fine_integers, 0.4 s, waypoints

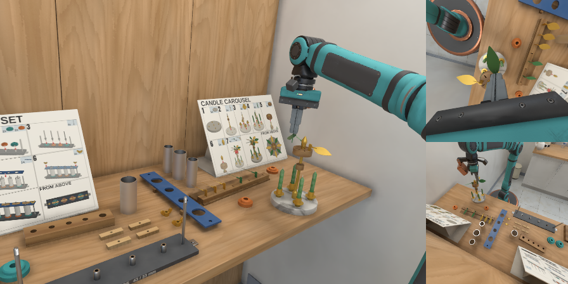R 454 -192 261, -2 6 -100, 95 32 0, 1. Camera 56 700 517, 59 -74 -32, -77 -64 8
45416,-19197,26130,-18041,-25105,-633,60

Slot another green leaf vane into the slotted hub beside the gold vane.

41727,-21381,24682,-13611,-27604,-435,0
